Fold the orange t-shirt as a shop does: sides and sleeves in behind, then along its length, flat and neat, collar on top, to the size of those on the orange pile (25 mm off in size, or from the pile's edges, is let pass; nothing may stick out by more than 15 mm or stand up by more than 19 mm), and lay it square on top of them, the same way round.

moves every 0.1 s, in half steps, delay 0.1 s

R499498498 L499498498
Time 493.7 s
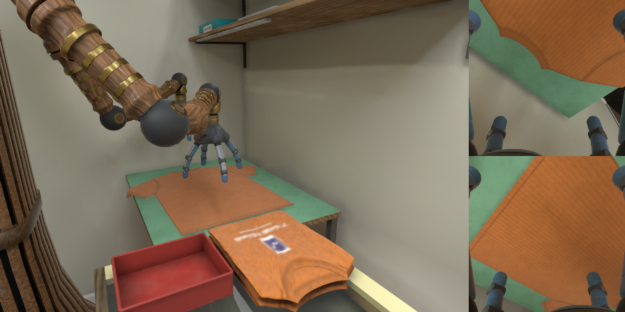C516 R476589519500600500457500590195t500390679i609500679m500609679r391500679e458526417 L428580645500600500543500410195t500610679i610500679m500390679r390500679e367544568

R498490488500504500500
R496478473500512500500
R493468459500520500500
R491460451500524500500e491502464
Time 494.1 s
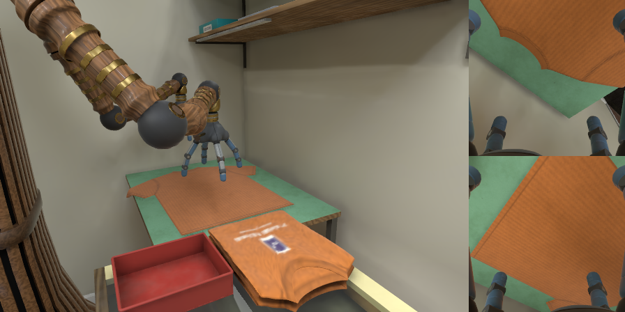C516 R476585515500600500465500594195t500390679i609500679m500609679r391500679e456528413 L428580645500600500543500410195t500610679i610500679m500390679r390500679e367544568

R490454444500526500500e510482453
R492452440500528500500e527464444
R491448435498530501500e537448438
R488444432498532501500e545434435
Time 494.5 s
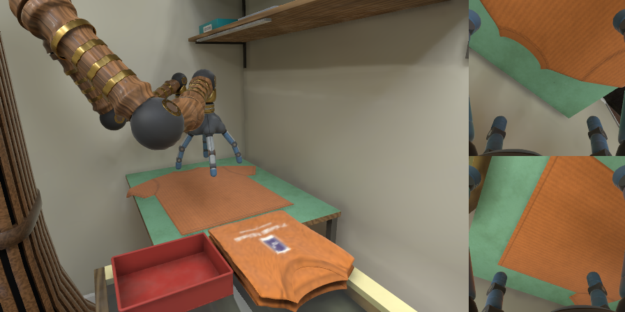C516 R474575502501600501486499599195t500390679i609500679m500609679r391500679e460521399 L428580645500600500543500410195t500610679i610500679m500390679r390500679e367544568

R487444431498534501500e548422432
R488442429500534503500e547412431
R488440429498534504500e544402430
R487442431498534504500e525422436
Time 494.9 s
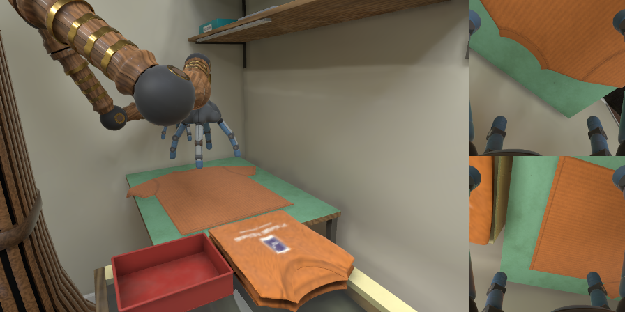C516 R472562487501600501512499599195t500390679i609500679m500609679r391500679e468504383 L428580645500600500543500410195t500610679i610500679m500390679r390500679e367544568

R488444432500532503500e509438438
R488448435500532503500e503440441
R489450439498530501500e496452449
R490454444498526501500e499446452
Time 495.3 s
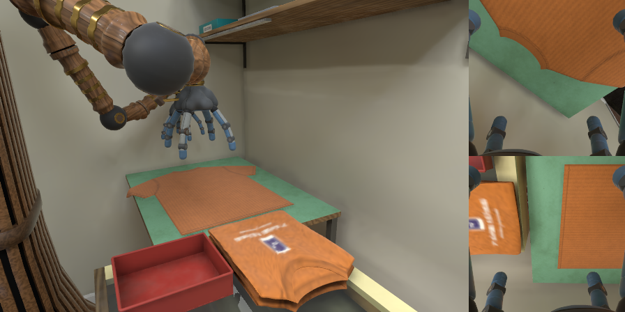C516 R469550472501600501538499593195t500390679i609500679m500609679r391500679e468492369 L428580645500600500543500410195t500610679i610500679m500390679r390500679e367544568

R491460451500522503500e500444459
R493464459500520503500e493462467
R494476474498514501500
R497490487498506501500
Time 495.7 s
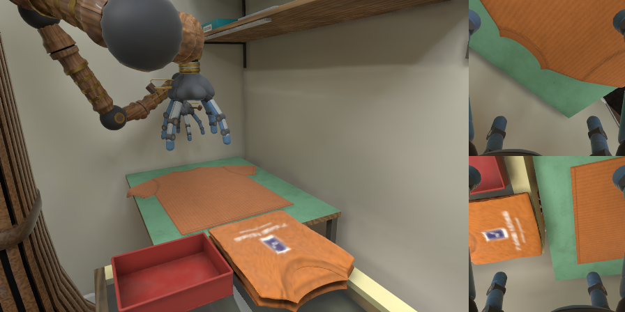C516 R468544464501600500549499587195t500390679i609500679m500609679r391500679e466484361 L428580645500600500543500410195t500610679i610500679m500390679r390500679e367544568

hold
R498498501
hold
hold
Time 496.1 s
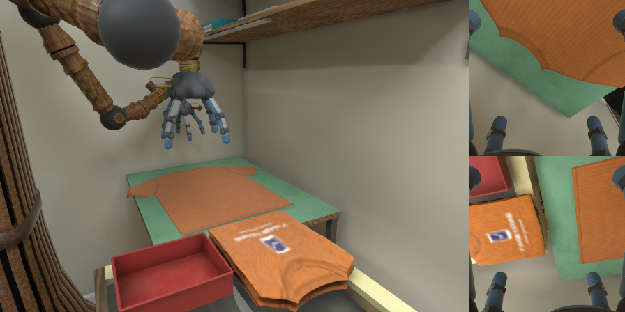C516 R468543464500600500549500587195t500390679i609500679m500609679r391500679e466484361 L428580645500600500543500410195t500610679i610500679m500390679r390500679e367544568

hold
R494498499
hold
R496498498
hold
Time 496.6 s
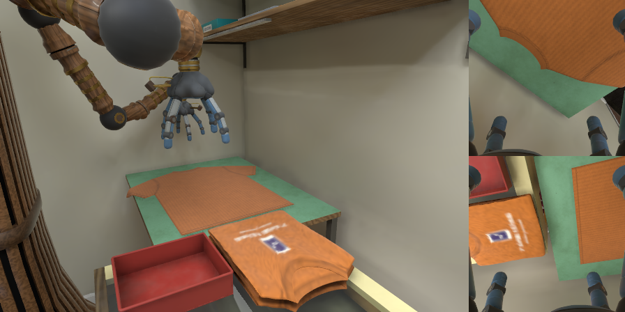C516 R468543464500600500549500587195t500390679i609500679m500609679r391500679e466484361 L428580645500600500543500410195t500610679i610500679m500390679r390500679e367544568

hold
R506498501500508500500
R514498499500516500500
R522498498500520500500
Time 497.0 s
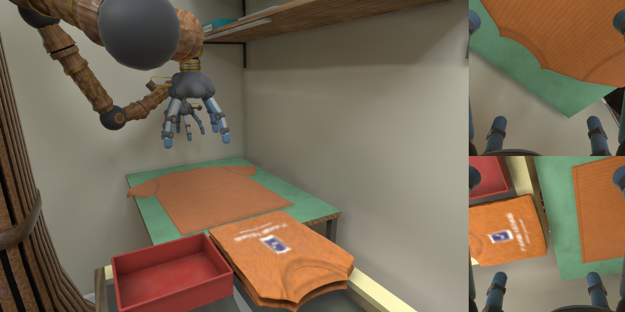C516 R470543464500600500554500584195t500390679i609500679m500609679r391500679e466484361 L428580645500600500543500410195t500610679i610500679m500390679r390500679e367544568

R525498495500522500500
R527496496500526500500e509480498
R529496497499528498500e519460498
R532496497499528498500e514470499
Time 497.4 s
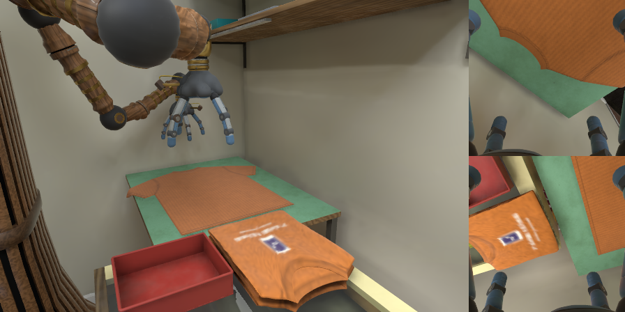C516 R476543463500600499569501572195t500390679i609500679m500609679r391500679e467481360 L428580645500600500543500410195t500610679i610500679m500390679r390500679e367544568

R534496498502530499500
R536496496502534499500
R535496495500534500500
R537496495500534500500
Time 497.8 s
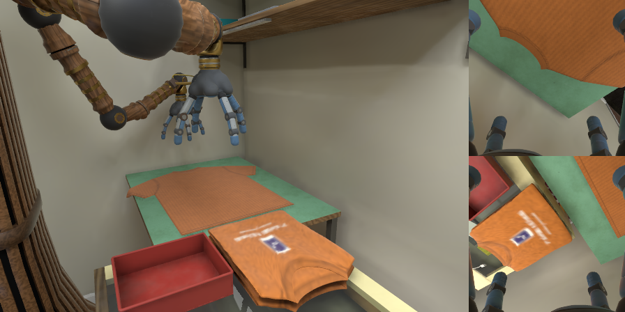C516 R484542462499600500585501553195t500390679i609500679m500609679r391500679e467481360 L428580645500600500543500410195t500610679i610500679m500390679r390500679e367544568

R539496497499534498500
R537498495499534498500
R537496495502534499500
R537496495502534499500e505502509
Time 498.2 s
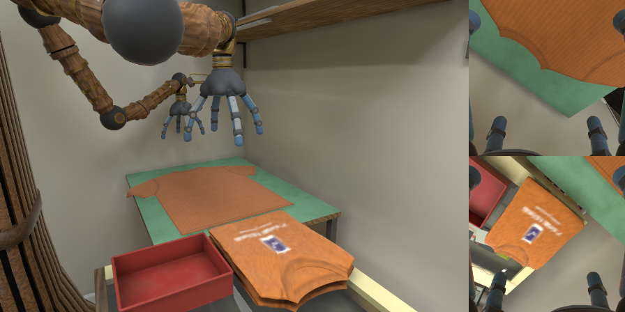C516 R493542462499600500596501528195t500390679i609500679m500609679r391500679e467483361 L428580645500600500543500410195t500610679i610500679m500390679r390500679e367544568

R536496496499534498500
R536496496499534498500
R534496498500532497500
R532496497500530497500
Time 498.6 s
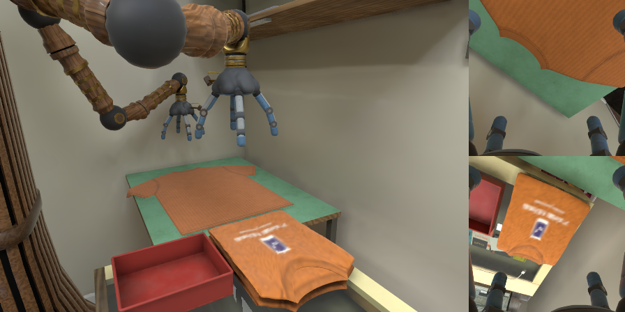C516 R502541461500600500600500503195t500390679i609500679m500609679r391500679e468484363 L428580645500600500543500410195t500610679i610500679m500390679r390500679e367544568

R530496496500528500500
R527498496500526500500
R524496498500524497500e508498509
R522496498500520497500
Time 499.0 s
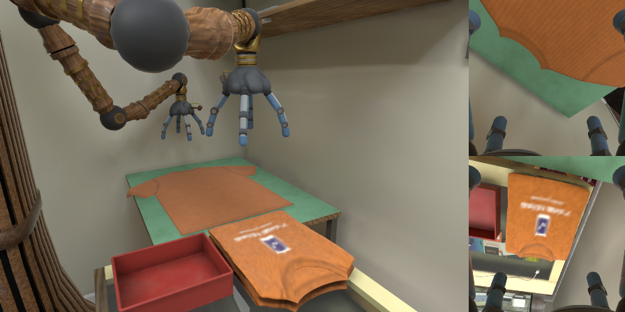C516 R509541460500600500598500482195t500390679i609500679m500609679r391500679e469484364 L428580645500600500543500410195t500610679i610500679m500390679r390500679e367544568

R517496499500516500500
R507498499500510500500
hold
hold
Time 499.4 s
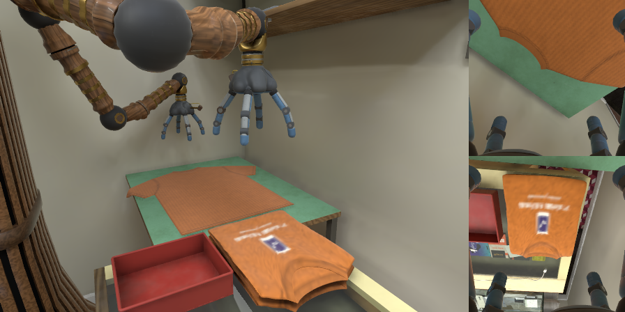C516 R511541460500600500597500474195t500390679i609500679m500609679r391500679e469485365 L428580645500600500543500410195t500610679i610500679m500390679r390500679e367544568

R497498500
Li506500498r494500498
Li516500493r484500493
Li526500486r474500486
Li528500483r473500483
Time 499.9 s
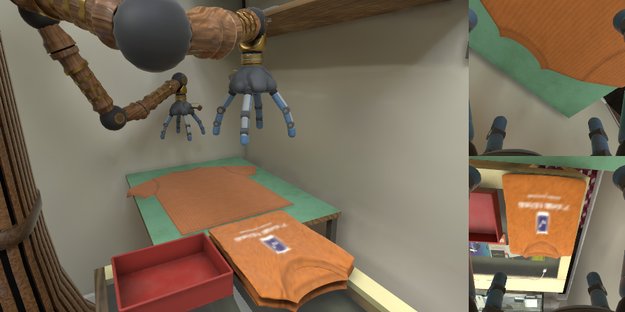C516 R512541460500600500597500475195t500390679i609500679m500609679r391500679e469484365 L428580645500600500543500410195t500610679i625500672m500390679r375500672e367544568

Lr481500487
Li511500491r489500492
Lr495500495
Lr498500498
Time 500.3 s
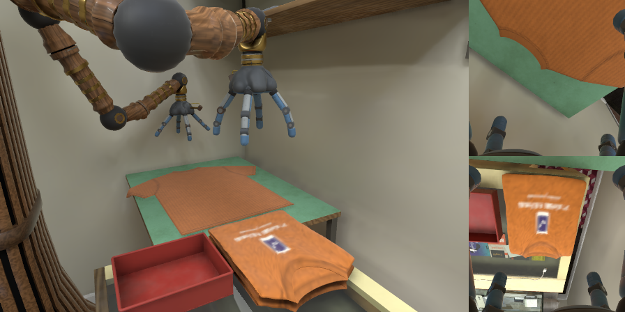C516 R511541460500600500597500475195t500390679i609500679m500609679r391500679e469484365 L428580645500600500543500410195t500610679i643500660m500390679r355500659e367544568

Li504500496
Ri506500498r494500498
Ri516500493r484500493
Ri524500488r476500488
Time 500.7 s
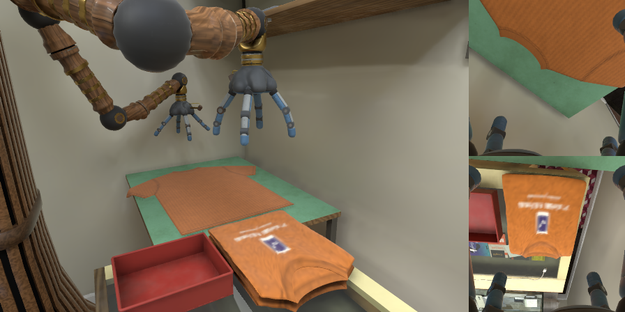C516 R511541460500600500597500475195t500390679i613500678m500609679r387500678e469484365 L428580645500600500543500410195t500610679i643500660m500390679r354500657e367544568

Ri528500482r472500482
Ri519500487r481500487
Ri513500490r487500490
hold
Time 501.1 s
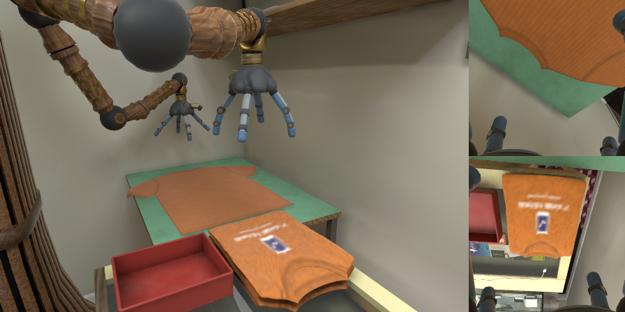C516 R511541460500600500597500475195t500390679i642500661m500609679r358500661e469484365 L428580645500600500543500410195t500610679i643500660m500390679r354500657e367544568

hold
R484502506 L491500492500506500500t500497500i503500497m500503500e515500480
R471508509500502500500 L484504484500512500500t500491500m500508500e524502463
R460510512e501502504 L478506477500516500500t500488500m500512500e523506453
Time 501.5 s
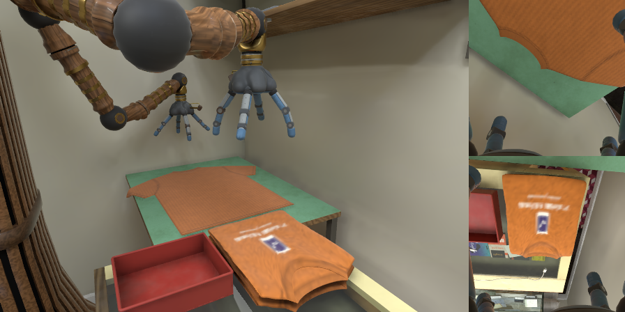C516 R510541461500600500597500475195t500390679i646500657m500609679r354500657e469486365 L427580644500600500540500408195t500608679i643500661m500392679r354500657e369545564

R455512514500504500500e507484499 L473506473500520500500t500490500m500511500e517506452
R447514518500504500500e508484501 L469508469500524500500t500493500m500511500e512508451
R441518520500504500500e502504506 L466512468501526502500t500495500m500511500e508508450
R438518522500504500500e499520511 L464512465500528503500t500495500m500511500e503508451
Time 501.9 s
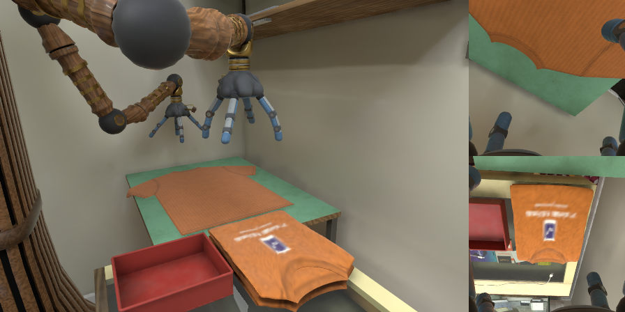C516 R500545464500600500596500472195t500390679i646500657m500609679r354500657e469484365 L422582638501600500524500403168t500594679i642500661m500407679r354500657e370547552

R435518525500504500500e496526514 L461512462500528503500t500494500m500511500e497508453
R431522526501506502500e496528517 L460514461498530501500t500493500m500511500e489510452
R428522526501506502500 L460514461498532501500t500492500m500511500e486510455
R429520524500504500500 L460512461498530501500t500492500m500512500e484510456
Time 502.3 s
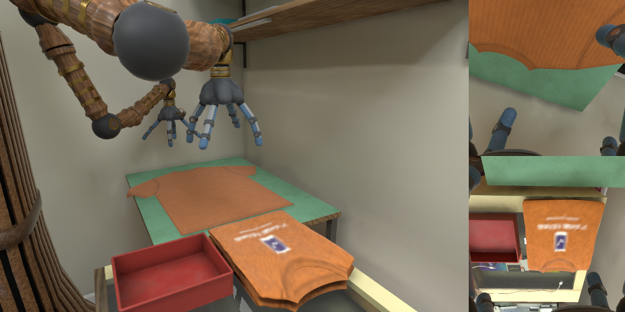C516 R486550469500600500595500468195t500390679i646500657m500609679r354500657e468490367 L414585629501600500502500400146t500586679i642500661m500421679r354500657e366550541

R433520522500504500500 L464512462498528501500t500492500m500512500e483508460
R440518521500504500500 L465512464498528501500t500492500m500512500e481508464
R444516520500504500500 L468510467498526501500t500492500m500512500e482506468
R450514518e510500518 L472508472498522501500t500492500m500512500e484504474
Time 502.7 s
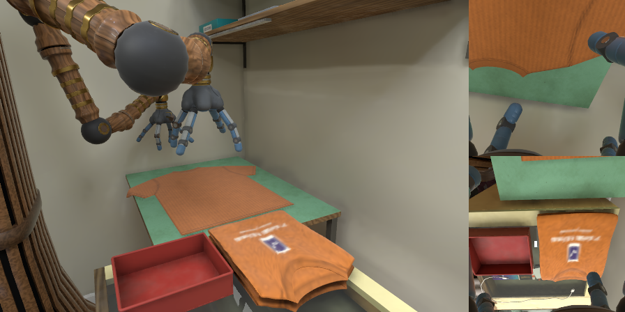C516 R472554474501600500593499464195t500390679i646500657m500609679r354500657e467496371 L406587622501600501480501402121t500576679i642500661m500435679r354500657e359552534

R454514517501502502500e521480516 L473510473498520501500t500491500m500512500e482504478
R456512516501504502500e517490517 L474510472498518501500t500489500m500506500e482504478
R456512516 L476508473498518501500t500488500m500506500e485504476
R456512513500502500500 L474506475498518501500t500488500e496500473
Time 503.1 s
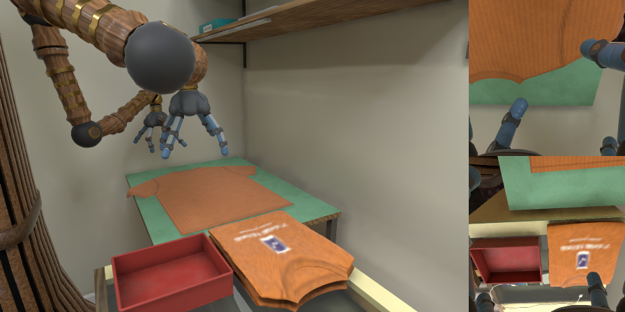C516 R463557477500600500592500462195t500390679i646500657m500609679r354500657e470495374 L401589616501600501465501406097t500564679i642500661m500447679r354500657e353554528

R459512513500504500500 L474506475498518501500t500491500m500502500e506496466
R454514517 L474508472498520501500t500491498i502500498m500514496r503500503e517492455
R440518521500504500500 L466512465498526501500t500497500i504500496m500501500r499500500e527486439
R427522524500506500500 L459512459498532501500t500498500m500498500e519486432
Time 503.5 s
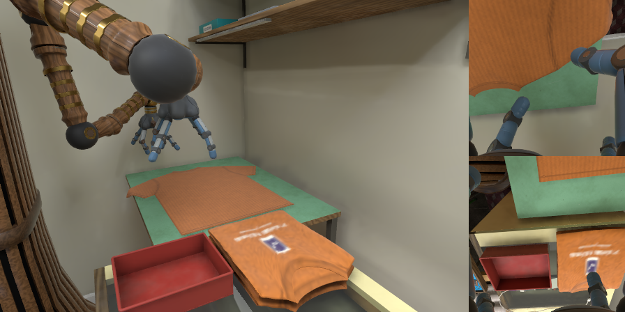C516 R453561481500600500592500460195t500390679i646500657m500609679r354500657e469500380 L395591610501600500451501413076t500551678i641500662m500456677r355500658e357552516

R422524525500506500500 L455512454498534501500t500499501r499500499
R424522527500504500500 L456512456500532503500e509484438
R426520527500504500500 L459512459500532503500t500499500e520478439
R431522526500504500500 L462512464500530503500r498500498e523476443
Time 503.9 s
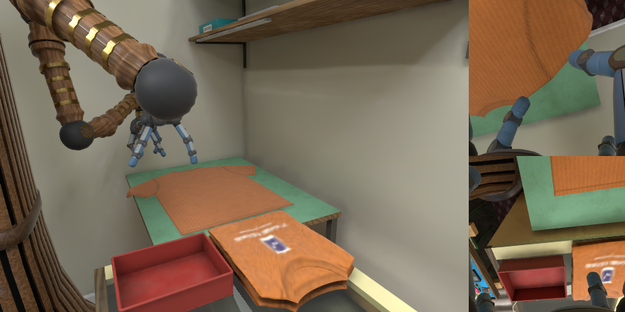C516 R435566487500600500590499455195t500390679i646500657m500609679r354500657e467509390 L385594600501600500428501431080t500550679i641500662m500450678r356500659e360547501

R437522524501504502500 L464512465500528503500e522476448
R440520521501504502500 L466510465500526500500e522476454
R443516519500504500500 L469508469500524500500r497500497e523476458
R447514518500504500500 L472508472500522503500e525476464
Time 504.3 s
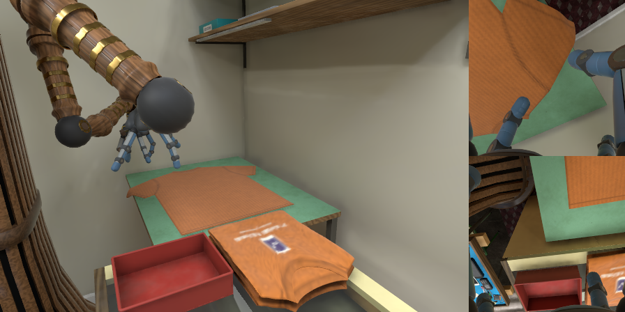C516 R422571492500600500588500452195t500390679i646500657m500609679r354500657e464517398 L378597592501600500415501447079t500549679i641500662m500450678r356500660e365542490

R454512517500504500500 L474508475500520503500e527476470
R463510512 L479506481500516500500e527478476
R479506507 L487504490500508500500e515488487
L495500497
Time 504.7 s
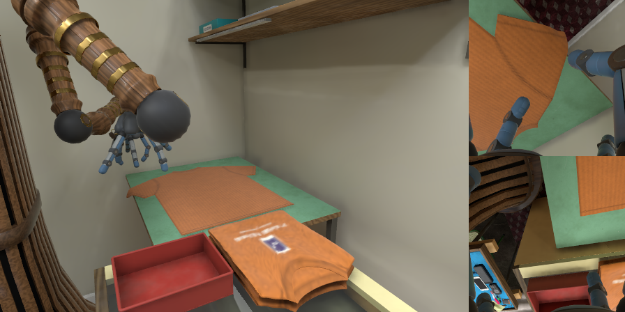C516 R415573494500600500587500451195t500390679i646500657m500609679r354500657e461521404 L374598588501600500410501457079t500549679i641500662m500450678r356500660e370537485

hold
R497498500
hold
hold
hold
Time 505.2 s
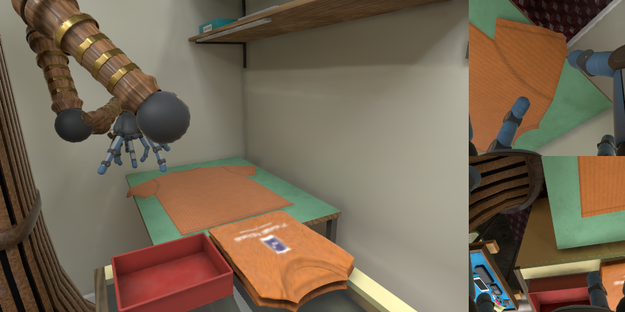C516 R415573494500600500587500451195t500390679i646500657m500609679r354500657e461521404 L373598588500600500410500457079t500549679i641500662m500450678r356500660e370537484

L496500501
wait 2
R500502500500494500500t500501500m500499500 L497500500500496500500t500499500r498500498e514496501
R503504500500486500500t500507500m500494500 L497500500500492500500t500493500m500506500e528488500
R506506501500482500500t500512500m500488500 L500500500500490500500t500488500m500511500e534484500
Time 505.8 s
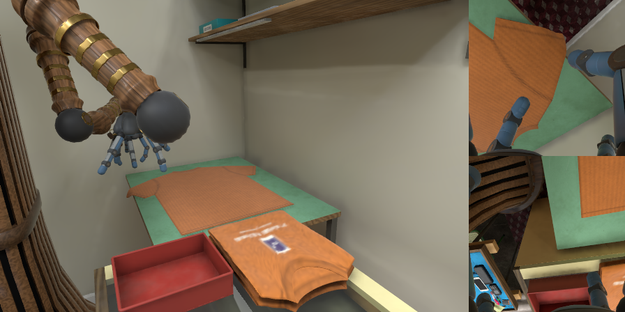C516 R415574494500600500589500455195t500393679i646500657m500607679r354500657e462520404 L373598588500600500411500454076t500547679i641500662m500451678r357500660e373536484

R508506501500482500500t500511500m500489500 L500498500500488500500t500493500m500511500r497500497e533484502
R508506501500480500500t500508500m500489500 L498498501500486500500t500495500m500504500
R507506499500478500500t500506500m500489500 L498500501500486500500t500499500
R506506501500476500500t500505500m500489500 L497500500500486500500t500493498i503500497m500507498r498500498
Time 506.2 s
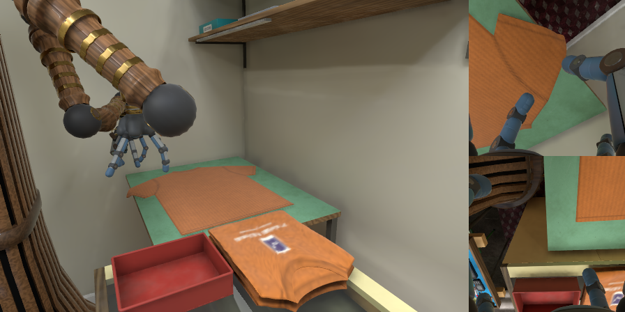C516 R417575494500600500595500468169t500405679i646500657m500594679r354500657e466516404 L373598588500600500415500447059t500539679i641500662m500460679r358500661e378534485

R506506501500474500500t500506500m500489500 L497500500500484500500t500499500i505500496m500502500r496500496
R510508500500472500500t500507500m500489500 L497498500500484500500t500496499i504500496m500505499r496500497
R511510501500472500500t500508500m500489500e527468501 L500500500500484500500t500502501i503500497m500499501r497500497
R511508501500472500500t500508500m500489500 L500500500500482500500i505500496r495500496
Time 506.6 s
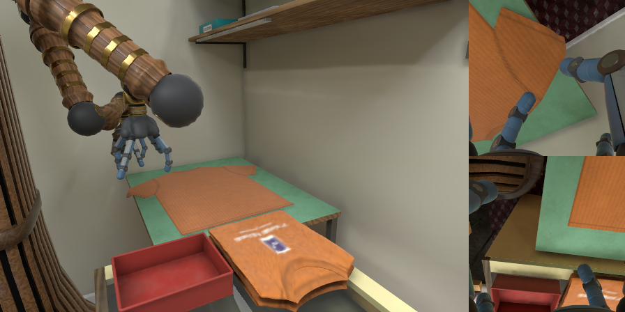C516 R420577494500600499599500488147t500413679i646500657m500580679r354500657e471510405 L373598588500600500422500437051t500535678i642500661m500464678r357500660e382532485

R511508501500470500500t500508500m500489500 L498500501500480500500i503500497
R511510501500470500500t500508500m500488500 L497498500500480500500r498500498
R511510501500470500500t500508500m500488500 L497500500500482500500i505500496
R512508498500468500500t500508500m500488500 L497500500500480500500i505500496
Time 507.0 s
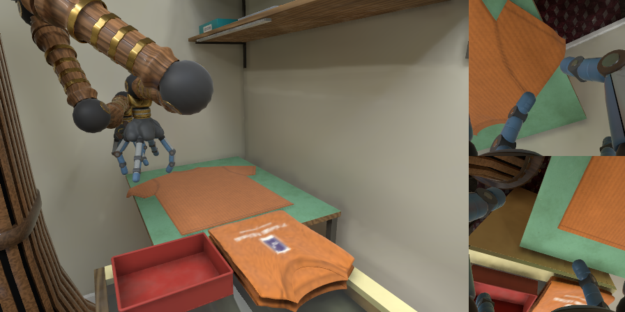C516 R423580494500600499599500511123t500424679i646500657m500566679r354500657e475504406 L374598588500600500432500426054t500537679i640500663m500463679r354500657e386529485

R510510500501466502500t500509500m500488500 L498500501500480500500
R513510500501466502500t500511500m500487500e522464505 L498498501500480500500i503500497
R514510501500466500500t500512500m500487500e523464509 L498500501500480500500
R514510501500466500500t500512500m500487500e520466509 L498500501500478500500
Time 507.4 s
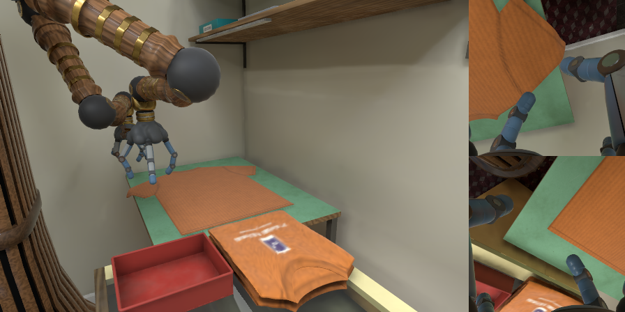C516 R426582494500600500593500536096t500436679i646500657m500551679r354500657e480497407 L374598588500600500444500417054t500537679i645500659m500463679r354500657e391527486

R511510501500466500500t500513500m500488500e518468509 L497500500500478500500
R513510500500464500500t500513499m500494499e518468509 L497498500500478500500
R514510501500464500500t500513499m500495499e518468509 L498498501501478502500
R514512501500464500500t500512500e516468510 L500500500500478500500
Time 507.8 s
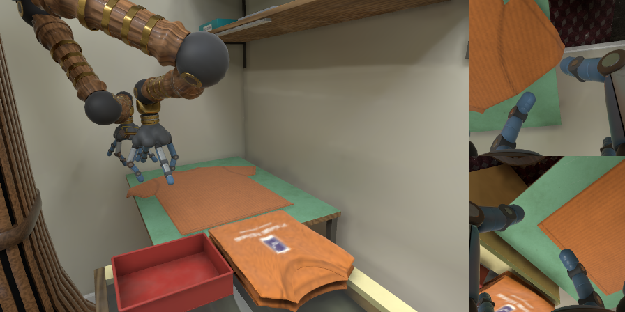C516 R429585494500600500580500560067t500452679i646500657m500539679r354500657e484490410 L374598588500600500459500409054t500537679i646500658m500463679r354500657e396523487

R513512500500464500500t500505498i498500501m500488496r502500501e515468511 L499500498500478500500
R513510500500466500500t500501500i499500500m500499500r501500500e515470511 L496500501502478499500
R514510501500466500500t500501500m500499500e515470511 L498500501502478499500
R514510501500464500500t500511497i497500503m500490496r503500503e513470513 L498500501500478500500
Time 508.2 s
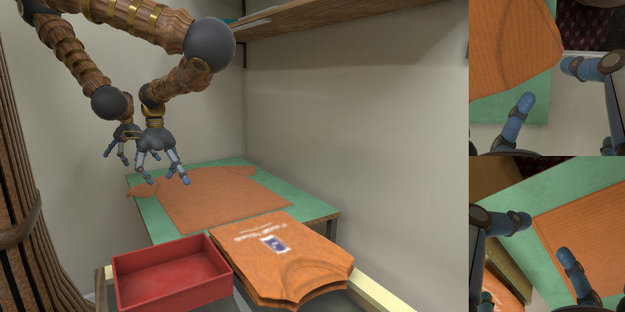C516 R433587495500600500561500579054t500460678i644500658m500533677r356500658e487484413 L374598588500600500475500403054t500537679i646500658m500463679r354500657e400520488

R511510501500464500500t500500501i501500499m500503501r499500499e513470515 L498500501500480500500
R513510500500466500500t500500501i501500500m500501500r499500500 L500500500500480500500
R513510500500466500500t500497502i502500498m500509503r498500498 L497498500500478500500e504498502
R513510500500466500500m500505502r499500499 L497498500500478500500
